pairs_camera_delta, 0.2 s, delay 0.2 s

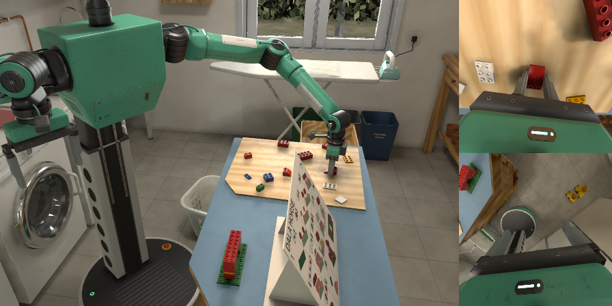R -378 36 799, 2 86 51, -71 37 -60, 110. L 402 64 1497, 1 86 51, 34 -48 81, 31. Base. Camera 840, -2 -86 -50

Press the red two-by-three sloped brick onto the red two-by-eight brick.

R: rotation rx=+0.1 ry=+0.0 rz=+0.0 | L: position x=-2 y=-17 z=-10 rotation rx=+0.0 ry=+0.0 rz=+0.0 grip=-31 | base forward=+0 left=+0 turn_left=+0.0
